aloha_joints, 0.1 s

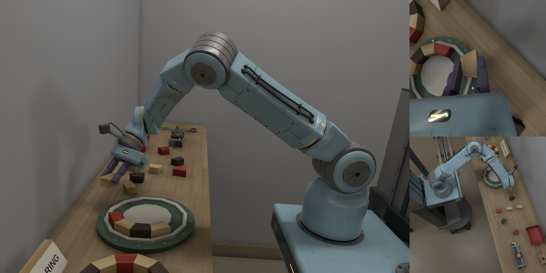R joints -7 53 -42 98 65 93 16, 648 -62 946, 43 63 -65, 83 -56 0, 27. Torso joints 537. Camera 426 729 1315, -3 -96 -29, -100 1 8
[-0.126, 0.929, -0.741, 1.715, 1.134, 1.621, 0.286, 0.37, 0.537]

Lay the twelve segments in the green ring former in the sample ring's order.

[-0.106, 0.922, -0.680, 1.673, 1.000, 1.670, 0.213, 0.25, 0.537]
